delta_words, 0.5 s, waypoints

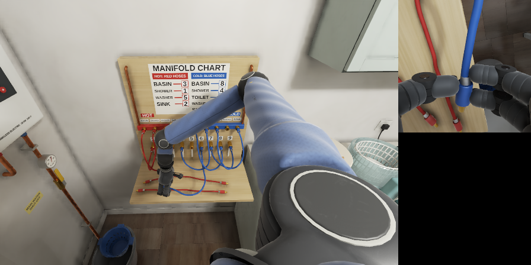R -175 867 627, -7 100 7, -26 5 -97, 10, tips 0 -17 157, 15 14 160, -15 16 160. Base. Head -48 37. Camera 977, 0 60 80, 100 0 0

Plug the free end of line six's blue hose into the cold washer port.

R right 98 up 77 away 20 tipnear 1 cw 19 close 10t500512494i500490494m500489495 B500500500
